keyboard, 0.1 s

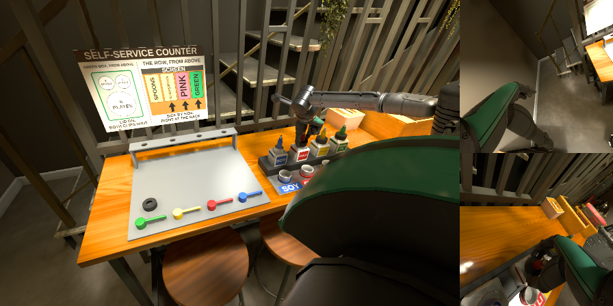R 275 404 635, 2 100 0, 66 -1 75, 39, tips 15 19 124, 24 72 126, 7 74 125, -10 40 60, -22 40 54. L -492 -13 -126, 0 100 0, 71 0 -71, 96, tips 15 12 123, 21 -106 124, 4 -106 125, -13 -107 122, -28 -104 102. Base. Head -45 36. Camera 524, 1 59 80, 100 -1 0

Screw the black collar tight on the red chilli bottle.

R> f1 q10 z7 thumb 0 -2 0 index 0 5 0 middle 0 2 0 ring 0 0 2 little 0 0 2
